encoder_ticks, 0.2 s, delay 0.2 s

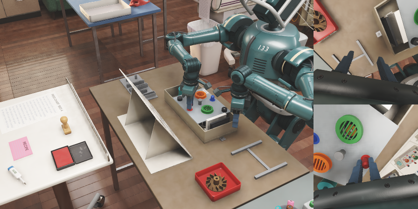R joints 84 22 -83 103 -95 96 126, 415 -38 102, 1 0 -100, 72 69 0, 17. L joints 94 58 -82 128 -81 98 -151, 343 206 162, -1 0 -100, -67 -74 1, 60. Torso joints 387. Base. Camera 1047 1027 1008, -32 -74 -59, -90 43 -4
3000,2302,1103,3220,965,3139,3486,17,3119,2706,1114,3509,1129,3158,334,60,387,0,0,2048

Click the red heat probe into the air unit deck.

2978,2301,1085,3213,943,3119,3480,0,3119,2705,1113,3505,1129,3158,331,60,386,0,0,2048
